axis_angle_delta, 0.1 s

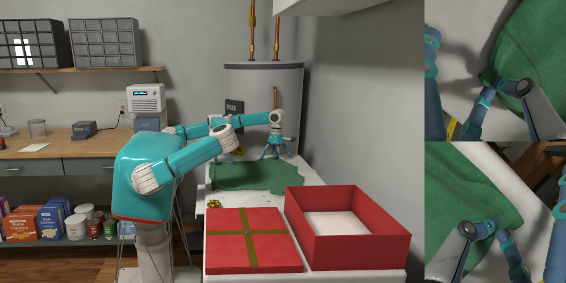R 326 112 15, 0 1 -100, 5 100 1, 0, tips 0 -5 123, 86 0 117, 0 8 125, -87 0 116. L 636 163 21, 1 -1 -100, 19 -98 1, 0, tips 0 5 123, 75 0 122, 0 -7 125, -76 0 122. Base. Camera 306 -1214 529, 0 96 -29, 100 -1 -2

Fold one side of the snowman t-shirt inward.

right position: 0.0 -0.1 0.1; rotation: -0.04 1.00 0.00 0.1; thumb: 0.0 3.6 -3.7; index: -0.2 0.0 0.1; middle: 0.0 -4.6 -6.2; ring: 0.6 0.0 0.3
left position: 0.1 -0.1 0.4; rotation: 0.70 0.01 -0.71 0.7; thumb: 0.0 -3.5 -3.5; index: 0.1 0.0 0.0; middle: 0.0 4.5 -6.1; ring: 0.0 0.0 0.0
base: 0.0 0.0 0.0
